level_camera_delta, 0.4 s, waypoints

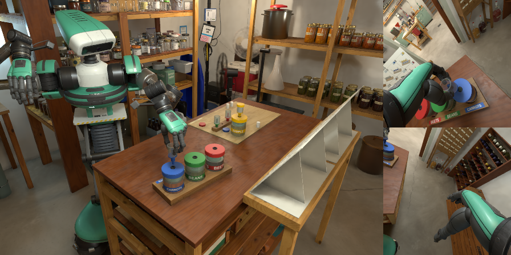R -607 328 921, 0 100 0, 31 0 -95, 96, tips 15 -12 123, 21 106 124, 4 106 125, -13 107 122, -28 104 102. L -69 483 790, -1 100 0, -69 0 72, 26, tips 14 -26 124, 23 -67 125, 5 -66 125, -10 -43 56, -22 -42 51. Base. Camera 686, 0 45 89, 100 0 0

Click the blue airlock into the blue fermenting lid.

R500500500 L502509497496499505485t505460482i498526490m500518492r500500500l500500500 B500500500
